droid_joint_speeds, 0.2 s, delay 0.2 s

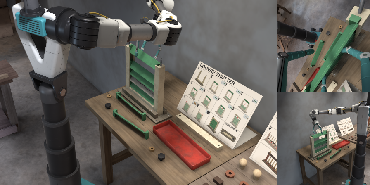R joints 74 30 -74 76 102 -104 72, 551 -133 318, -46 20 -87, 79 -35 -50, 83, tips 0 -39 199, 43 27 200, -46 28 199. Torso joints 514. Base. Camera -870 -965 1206, 71 42 -56, 52 -86 0

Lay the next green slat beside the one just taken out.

[0.01, -0.01, 0.00, -0.02, 0.00, -0.01, 0.00, 0.55, 0.000, 0.013, 0.000, 0.000, 0.000, 0.005, 0.000, 0.000, 0.000, 0.000, 0.000, 0.000, 0.00]
